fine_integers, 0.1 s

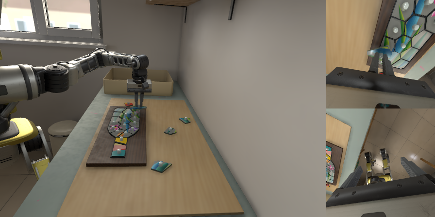R 320 -118 331, 0 0 -100, 0 -100 0, 110. L 180 535 78, -10 7 -99, -57 -82 0, 12. Base. Camera 856 -6 431, -63 67 -39, 70 71 7
32010,-11833,33129,-31415,-3,5,11000,17976,53493,7783,-29621,9238,1796,1173,0,0,0

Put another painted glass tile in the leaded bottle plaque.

32012,-11832,33126,-31414,-4,3,11000,16311,52722,7783,-31136,2900,1880,38,1,-4,-1
